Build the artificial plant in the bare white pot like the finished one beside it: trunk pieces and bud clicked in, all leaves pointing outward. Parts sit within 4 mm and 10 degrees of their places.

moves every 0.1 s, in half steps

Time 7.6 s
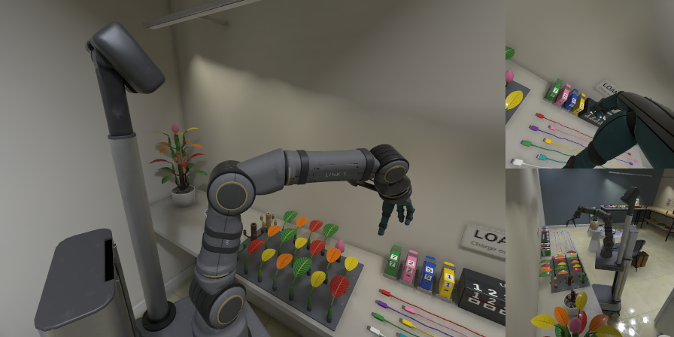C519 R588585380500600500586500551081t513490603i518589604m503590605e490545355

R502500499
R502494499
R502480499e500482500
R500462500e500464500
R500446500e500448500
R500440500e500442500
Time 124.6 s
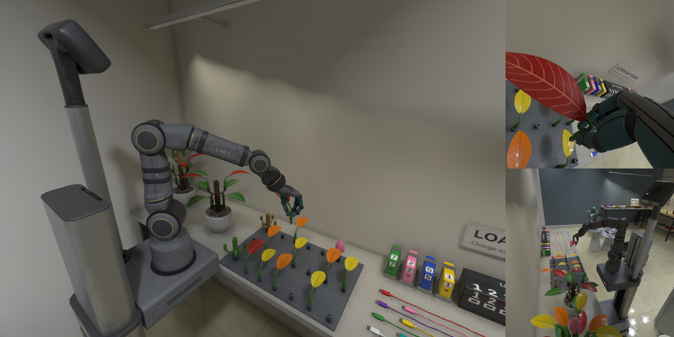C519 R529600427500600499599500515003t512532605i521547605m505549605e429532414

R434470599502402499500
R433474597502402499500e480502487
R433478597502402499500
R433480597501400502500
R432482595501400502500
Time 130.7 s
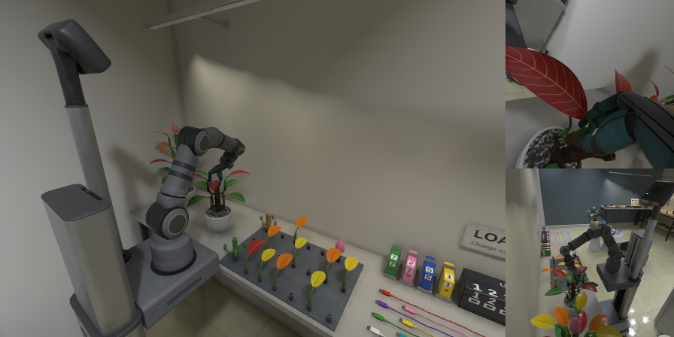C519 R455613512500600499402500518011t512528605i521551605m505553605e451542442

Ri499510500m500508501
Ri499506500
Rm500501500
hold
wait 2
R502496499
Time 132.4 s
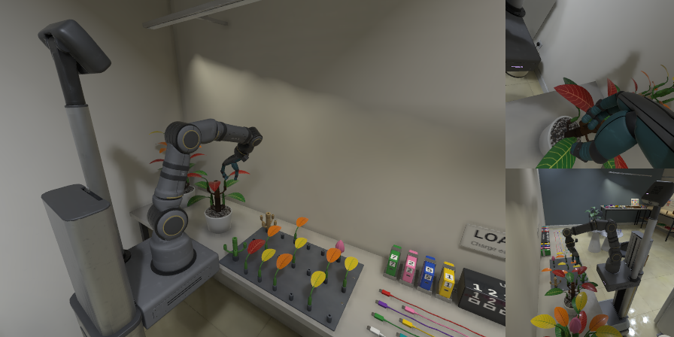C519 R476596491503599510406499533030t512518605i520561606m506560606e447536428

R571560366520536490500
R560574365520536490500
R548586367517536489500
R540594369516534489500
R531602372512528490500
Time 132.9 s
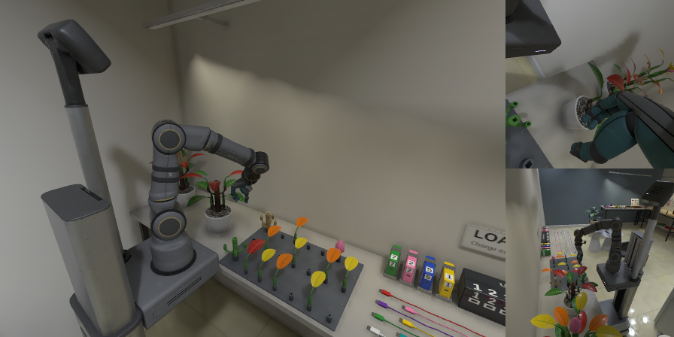C519 R488612465513597521416499555030t512518605i520561606m506560605e440533417

R523610374510520493500
R515618376505512494500
R509622385
R505604411
R502582437e558516491
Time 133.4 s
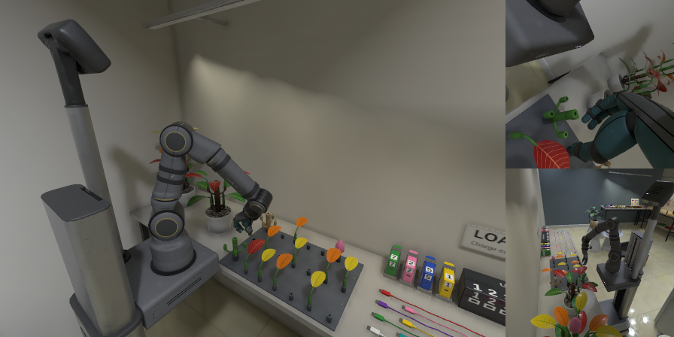C519 R491634443518596524421500561030t512518605i520561606m506560606e448534416

R501566460e549516469
R500562473e549518448
R501570481e556524435
R501584489e566536428
R501590498e571546431
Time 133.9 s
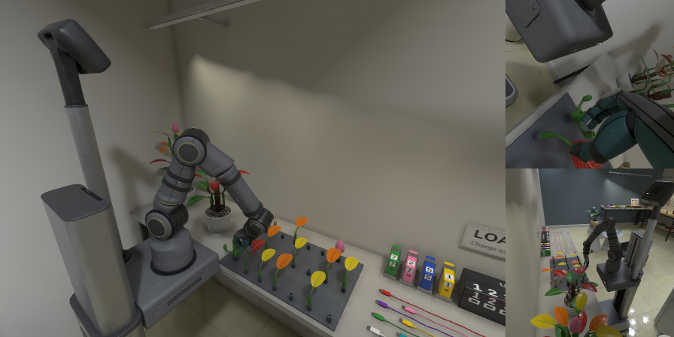C519 R491648438517596523420500561030t512518605i520561606m506560606e459538408

R502584501e566548441
R502564501e550540458
R501538502
hold
hold
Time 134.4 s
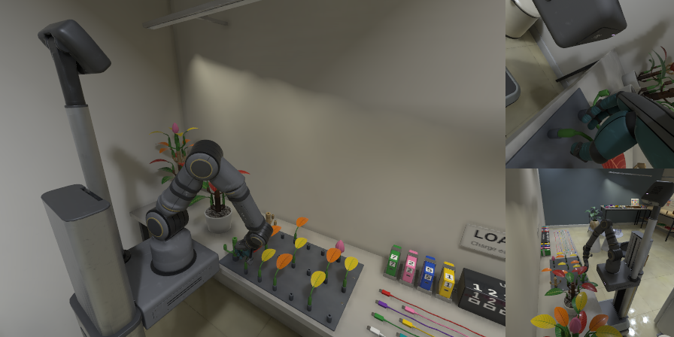C519 R491658438518596523421500561030t512518605i520561606m506560606e469545400

R500502500
hold
Rt500503500i500498500m500498500
R500506500t500507500i500494500m500494500
R500516500500502500500
R498524501t500506500i500494500m500494500
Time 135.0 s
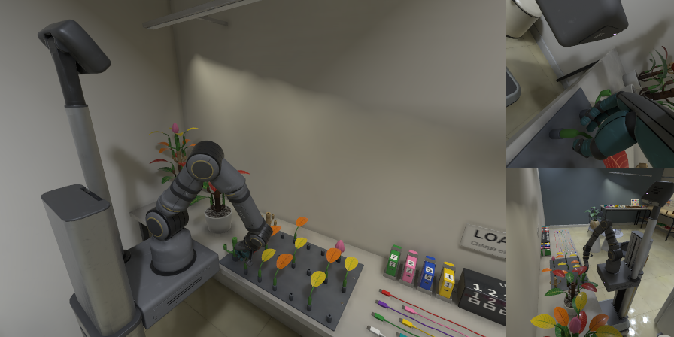C519 R491660438518596523421500561019t512524605i520556606m506555606e469546400

R500530500t500505500i500494500m500494500e521522479
R498528501t500505500i500494500m500494500e520524477
R500524500t500505500i500494500m500494500e518522476
R500516500t500506500i500494500m500494500
Rt500501500
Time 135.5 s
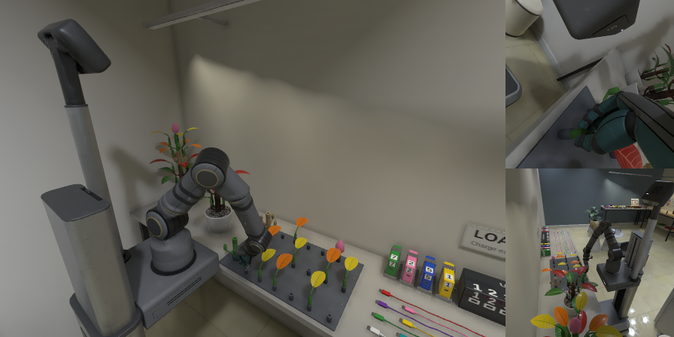C519 R491665438518596523421500561006t512529605i520548606m506548606e473550396

Rt501505498i499497499m500498499
Rt501509497i499497498m500497498
Rm500498498
Rt501508497
hold
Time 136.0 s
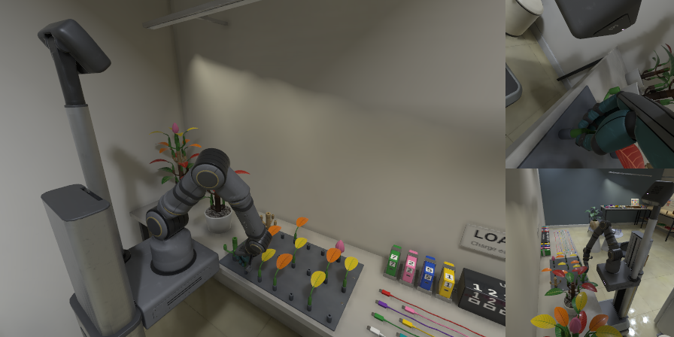C519 R491665438518596523421500561005t512531604i520548606m506548605e473550395

Rt501506498
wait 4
R501500502
hold
hold
R501490502
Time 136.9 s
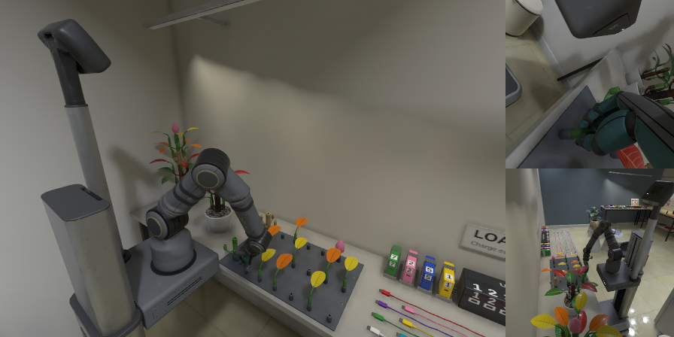C519 R491665438518596523421500561005t512531604i520548605m506548605e473550396

R501480502e484488496
R501464502e471482494
R501448502500498500500e460474493
R502420508500492500500e443460506
R505390515500484500500
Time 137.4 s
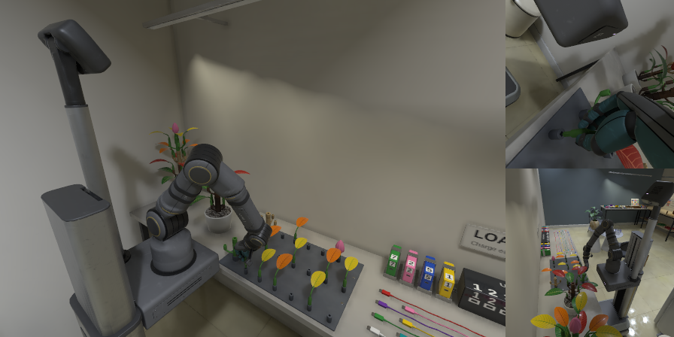C519 R491658438518596523420500561005t513531604i520548605m506548605e467546395

R507368531500476500500
R509358550501468502500
R507358571501462502500
R503364589501456502500
R497374603500454500500
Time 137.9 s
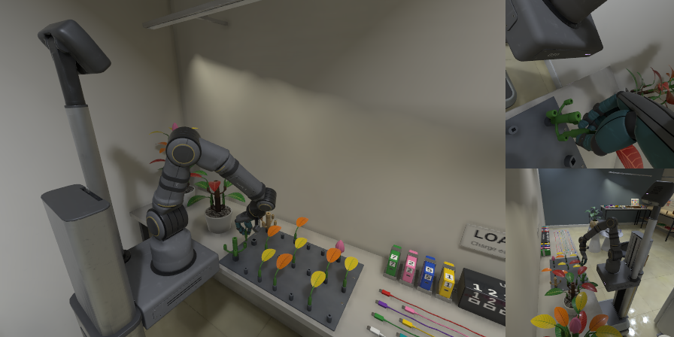C519 R492631448513596526410500543005t513531604i520548605m506548605e454537406

R492382613502452499500
R482394622502452501500
R474402629502452501500
R463412634501454502500
R453422635502456499500
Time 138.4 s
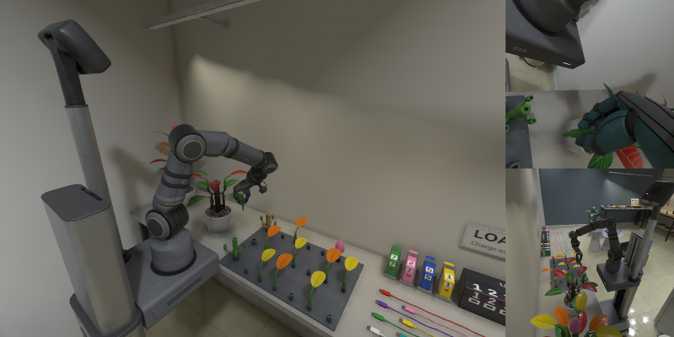C519 R488610471504596529401500512005t513531604i520548605m506548605e456537412

R442432636502460499500
R435442638502466499500
R427452639501474502500
R419462641501484502500
R414472640
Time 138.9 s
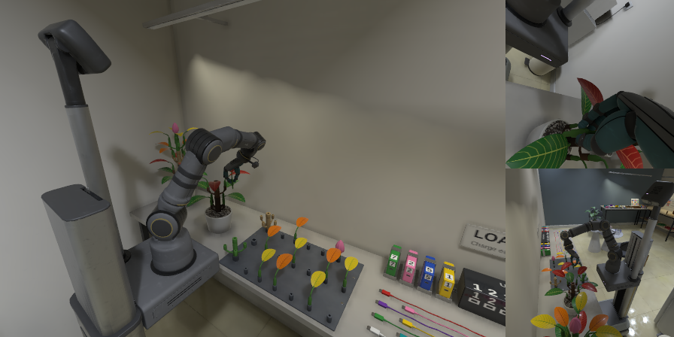C519 R474599498497596528401500490005t513531604i520548605m506548605e465542423

R411482641502496499500
R411496637
R417508627
R429518611
R441526590
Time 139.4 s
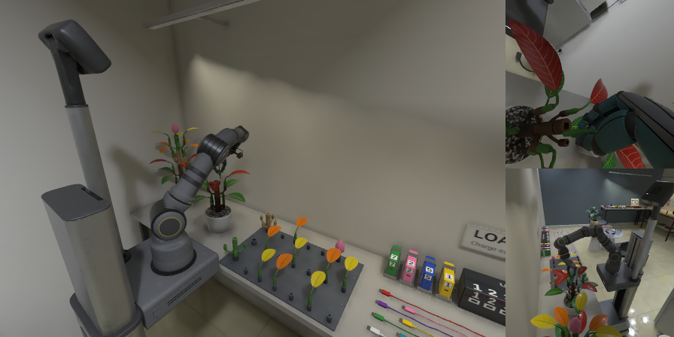C519 R457598524497596528401500487005t513531604i520548605m506548605e468550441

R461532564
R476534538
R489524518
R498514507
Rt502506498i499496498m499497498
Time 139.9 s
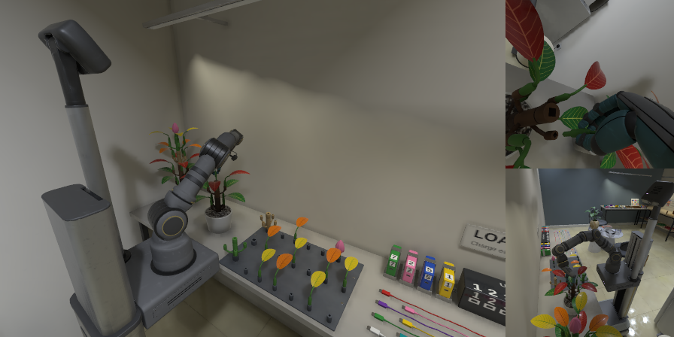C519 R451604533497596529401500488005t513531604i520548605m506548605e467555448

hold
hold
hold
hold
hold
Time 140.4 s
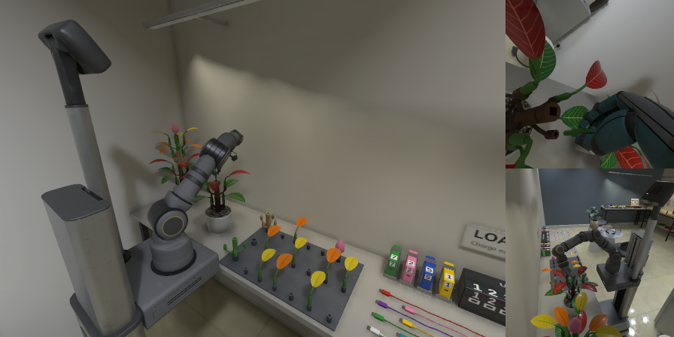C519 R451604533497596529401500488004t514531604i520548605m505547604e467555448

R501498498
hold
hold
Rt500505498
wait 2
R502504499501490502500
R504510499501480502500
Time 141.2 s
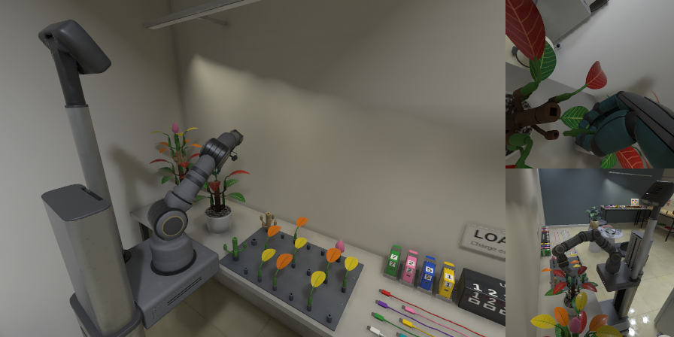C519 R451604533496596529401500487004t513531604i520548605m505547604e467555448

R504518499500480500500
R504520501
R502524499
R502522499
hold
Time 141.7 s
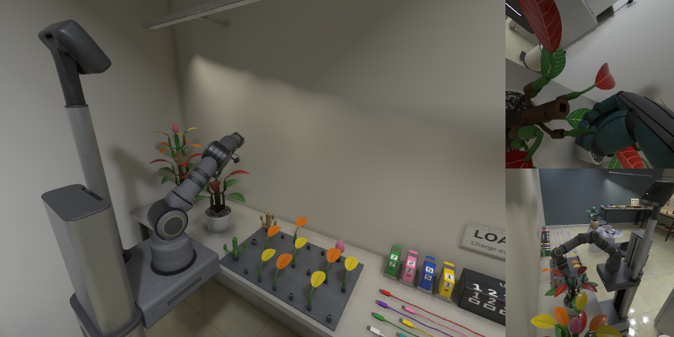C519 R452608533494596529402500478004t513531604i520548605m505547604e468558451

R502508499
Rt499506499i499496499m500498500
R499502498
R499500498
hold
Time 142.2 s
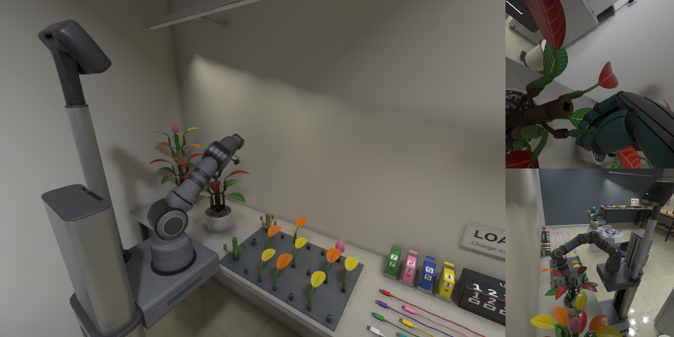C519 R452609533494596529402500479004t512531604i520548605m505547605e468558451

hold
R502506499
R502514499
R502520499
R501520498
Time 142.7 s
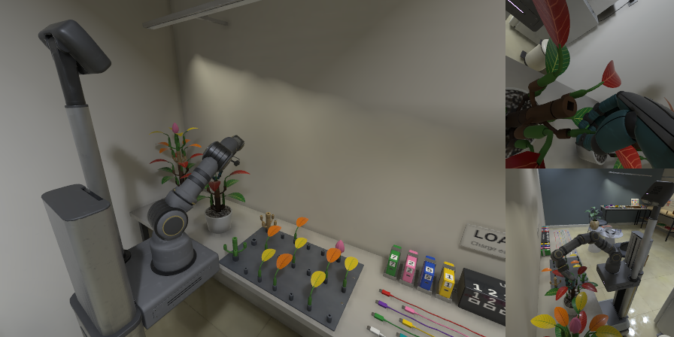C519 R452611533494596529402500479004t512531604i520548605m505547605e469558451

R501514498
hold
hold
hold
Rt501504499i500497499m500498499
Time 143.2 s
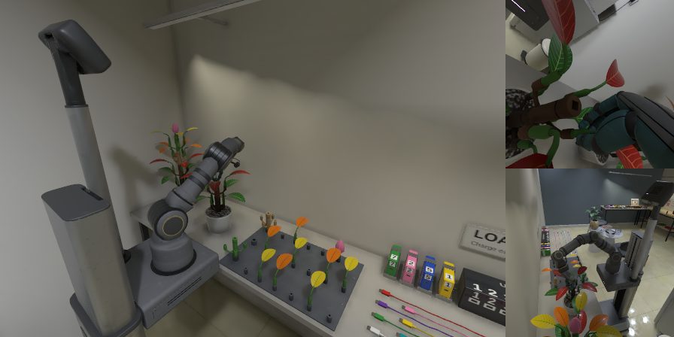C519 R452613532494596529402500479004t512531604i520548605m505547605e469559450

Rt500501500i500499500m500499500
Rt500499500i500501500m500501500
Rt500499500i500502500m500502500
Rt500498500i500502500m500503500
Rt500498500i500503500m500503500
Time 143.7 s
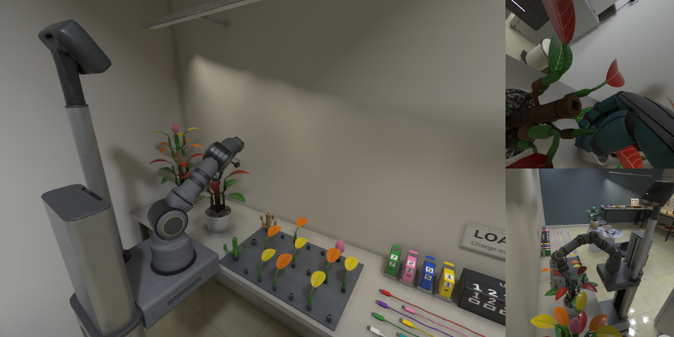C519 R452613532494596529402500479009t512529605i520550605m505550606e469559450

Rt500495500i500506500m500506500
Rt501490500i500510500m500511500
Rm500509500
hold
hold
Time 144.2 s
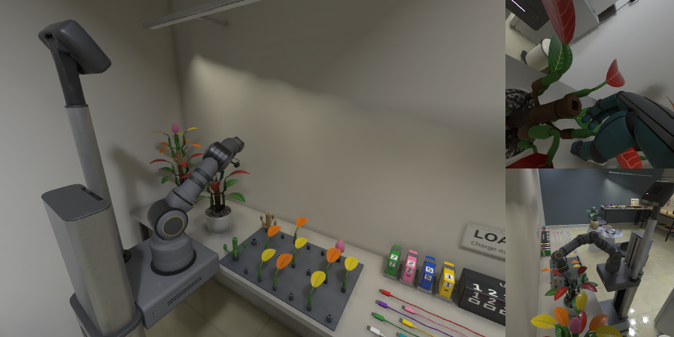C519 R452613532494596529402500479029t513519605i520560605m505560606e469559450

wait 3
R500498500
R500490500
R500478500
R502454499
R501432498
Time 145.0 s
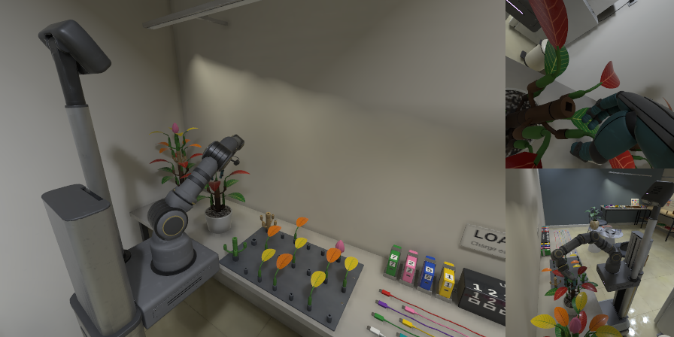C519 R452609533494596529402500479029t513518605i520560605m505560606e469558450

R502422499
R499426498
R502438499
R501452498
R501470498
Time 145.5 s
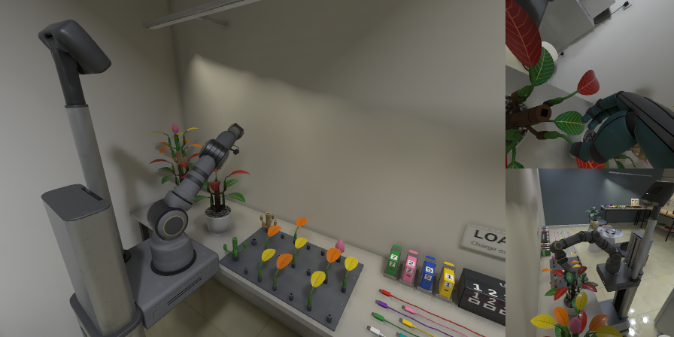C519 R452596532494596529402500479029t513518605i520560605m505560606e466556451

hold
hold
R502496499
hold
hold
hold
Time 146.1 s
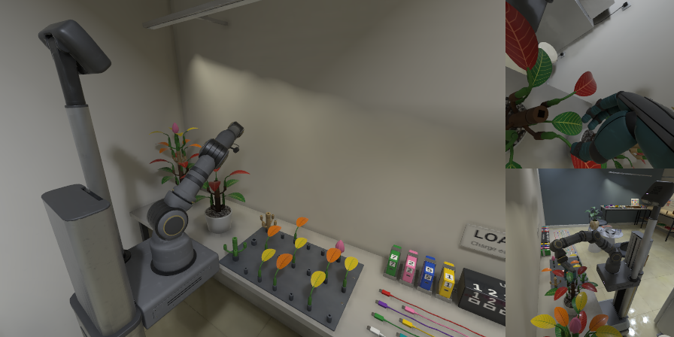C519 R452595532494596529402500478029t513518605i520560605m505560606e466556451

Rt500499500i500502500
Rt500493501i499509502m500493495
Rt500483501i496519501m499483482
Rt500476499i494524499m500477467
Rt500477498i495519497m501484464
Ri496511497m501494476
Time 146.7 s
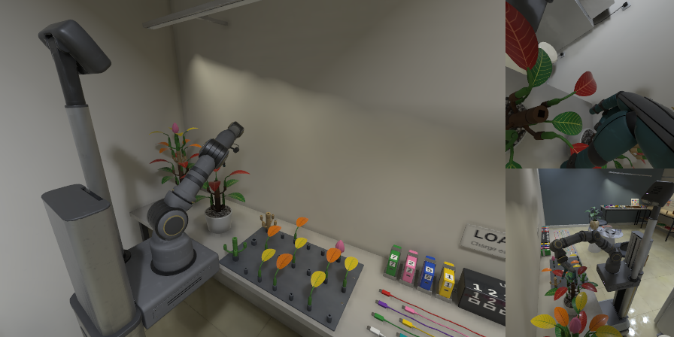C519 R452595532494596529402500479056t512493604i515587605m505537569e466556451

hold
Rm500500496
hold
R503496495t500510501i499494501
R508488485t500516501i500489501
R522484462498504501500t500515501i500489501
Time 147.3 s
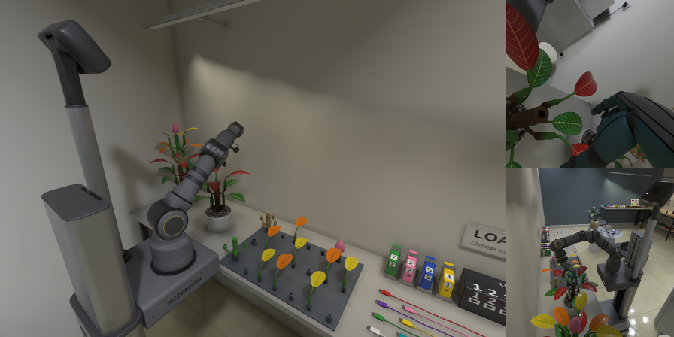C519 R452595532494596529402500479050t513498604i513583605m505537562e466556450

R541490434496512499500t500512500i500488500
R565506410492524500500t500506500i500494500
R585528400487536500500t500504500i500494500
R601548405484548501500t500503500i500498500
R612562421480554502500t500506500i500494500m500500498
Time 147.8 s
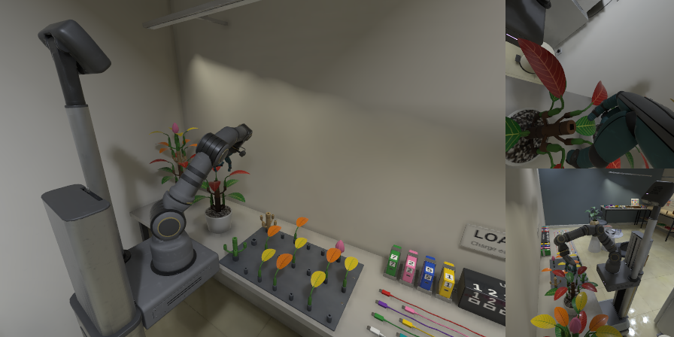C519 R465597517499597524400500495032t513509604i513571605m505537562e467547435

R618572440478560502500t500499500i500498500m500499500
R622578455478562504500t500504500i500494500m500500499
R626582469478562504500t500498500i500500501m500500501
R630586480481560506500i500501500
R630590488481556508500i500502500
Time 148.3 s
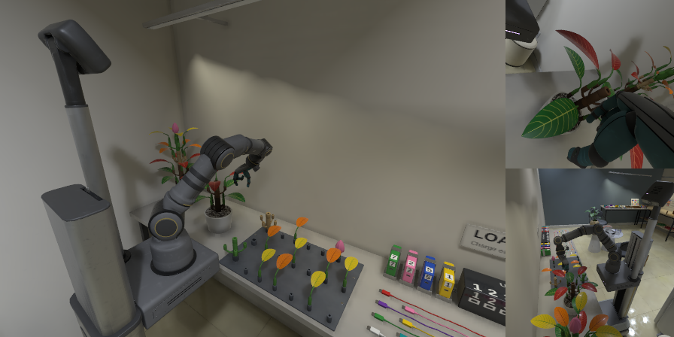C519 R489612507503600510407499536028t513511604i513568606m505537562e473550431

R629596497483552507500
R621600501487544506500
R610602505491532505500
R591602504
R566598503498508501500
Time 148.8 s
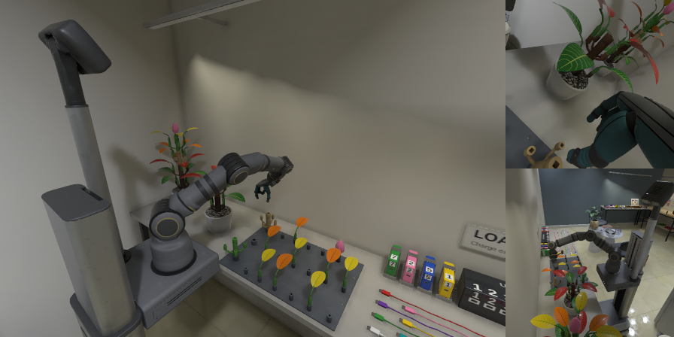C519 R512631507499600500420499560030t512510604i513569605m505537562e485567437

R540586503
R520570503
R509548502
R504528501
hold
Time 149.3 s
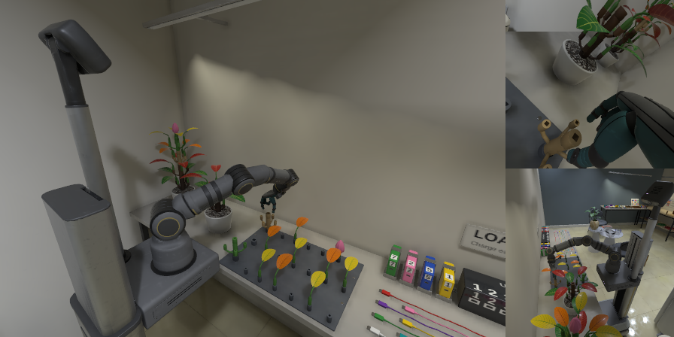C519 R517644508499600500421499561030t512510604i513569605m505537562e488577440

hold
hold
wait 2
R498508499t500503500i500497500
R498518499t500505500i500495500
R498530499t500505500i500495500
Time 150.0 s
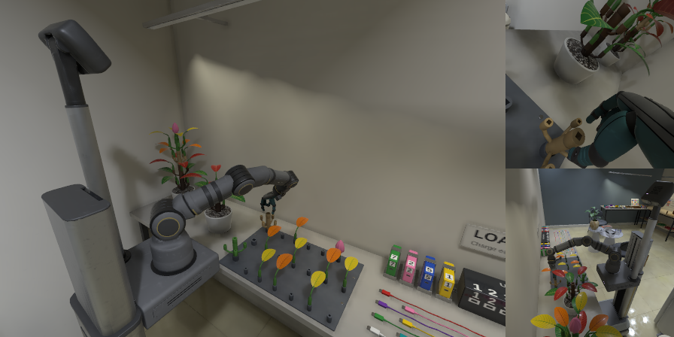C519 R517646508500600500421500561025t512513605i513565605m505537562e488577440

R500534500500502500500t500505500i500495500
R500532500t500504500i500495500
R500526500t500504500i500495500
Rt500504500i500495500
Rt500504500i500495500
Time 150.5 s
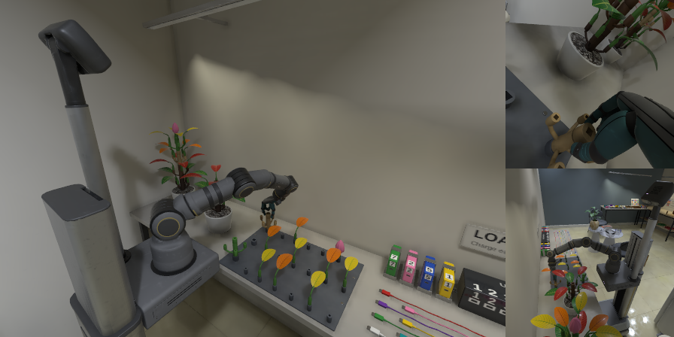C519 R517652508500600500421500562016t513519605i513558606m505537562e489580440

Rt500504500i500494500
Rt500504500i500494500
Rt500505500i500494500
Rt500505500i500494500
Rt500502499i500496499
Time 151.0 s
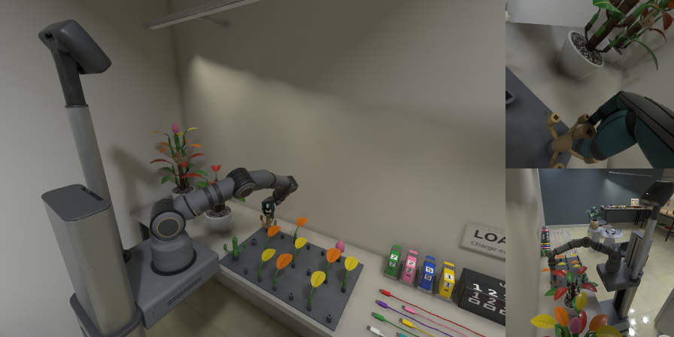C519 R517652508500600500421500562009t513523605i513553606m505537562e489580440

Rt501508497i502490496m500500498
Rt502515495i503485494m500500497
Rt502517495i503485494
R500494500m500500497
R500486500m500500497
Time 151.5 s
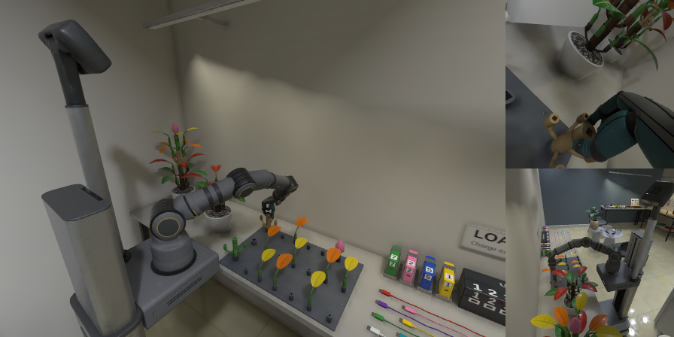C519 R517652508500600500421500562008t513523604i514551605m505537559e489580440

R500472500
R500456500m500500497
R499432498
R499404498
R493376496m500500498
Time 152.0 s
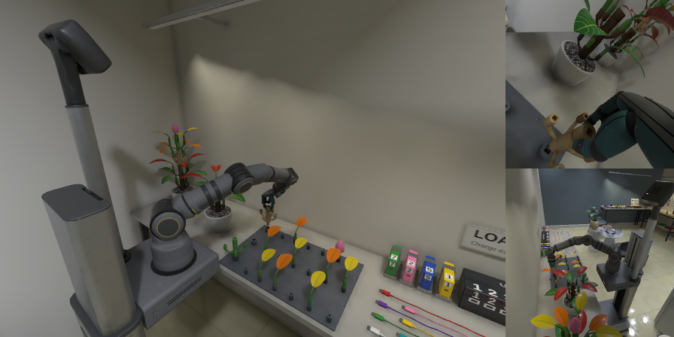C519 R517640508500600500421500562008t513523604i514551605m505537555e487575439

R484356494
R469346493
R451346490m500501498
R432354489
R414362490
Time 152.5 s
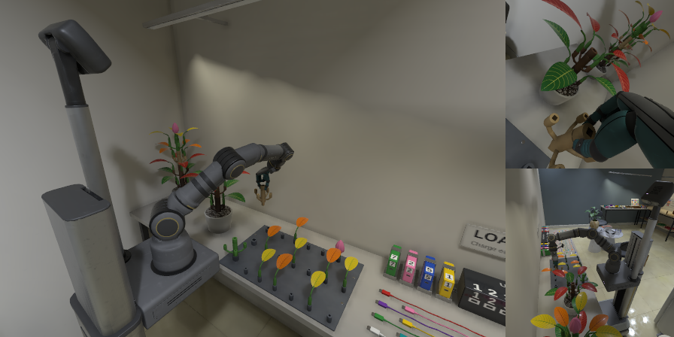C519 R509611506500600500421500562008t513523604i514551605m505538553e480560435

R398374495498498501500
R385384501
R376396510
R369406522
R365416536
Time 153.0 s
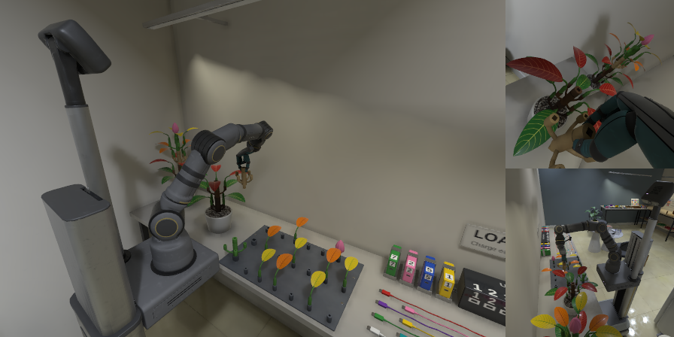C519 R486589507500600500421500561008t513523604i514551605m505538552e466544429

R364426547
R368436556
R376448560t503517495
R390460558
R405474553
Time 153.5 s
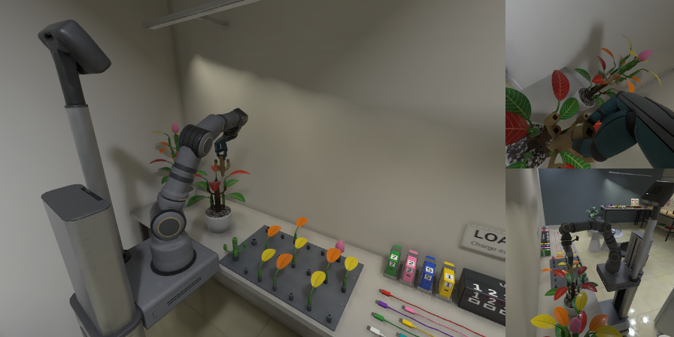C519 R461578518500600499421501561008t514523604i514551605m505538552e456540432

R428490540
R452506527
R475514514
hold
hold
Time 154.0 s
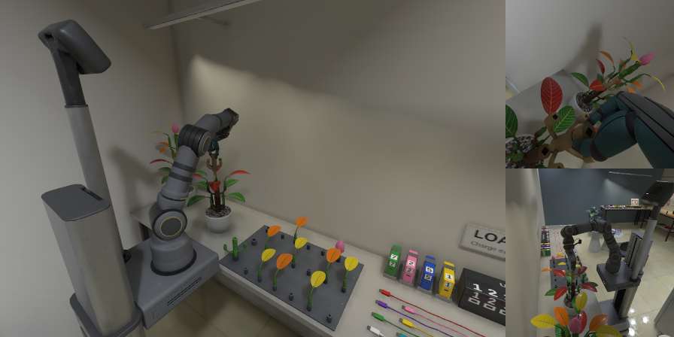C519 R452579522500600499421500561008t514523604i514551605m505538552e454540434

hold
R502500499
hold
R502504499
R504520501502500499500
R505536503502502499500
R505536503
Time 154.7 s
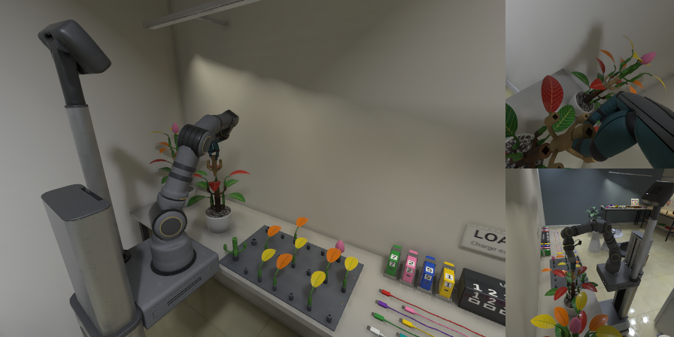C519 R452582523500600500421500561008t514523604i514551605m505538552e454540434

R505526503
R504520501
R502522499
R502524499
R502520499
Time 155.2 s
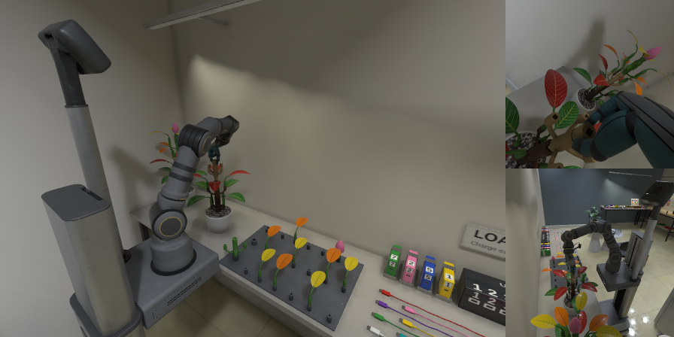C519 R453587523500600500421500562008t514523604i514551605m505538552e455540434

R502514499
hold
hold
hold
hold
hold
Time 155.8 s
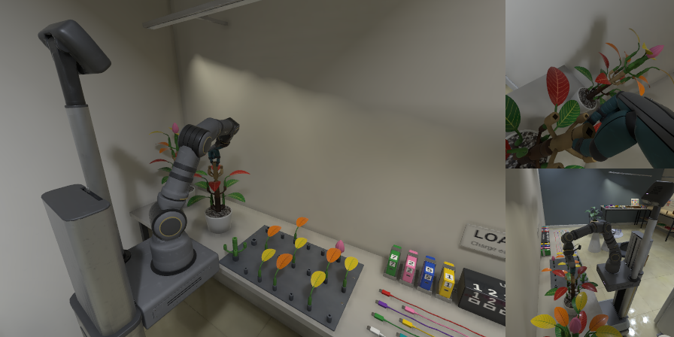C519 R453589523500600500421500562008t514523604i514551605m505538552e455540434

hold
R499506498t503526490i503476489m500500501
R499514498500502500500t505536482i506467480
R499518496t505537481i506466479
R499516496t505537480i507465478
R499510496
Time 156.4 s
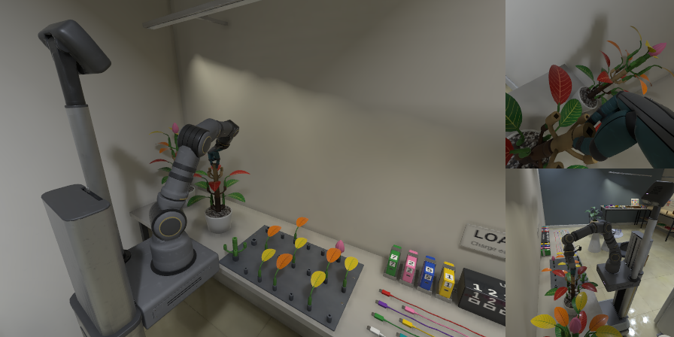C519 R453592522500600500422500563007t514525604i513551605m505538553e455540433

hold
hold
hold
R502500499500492500500
R504500499500486500500
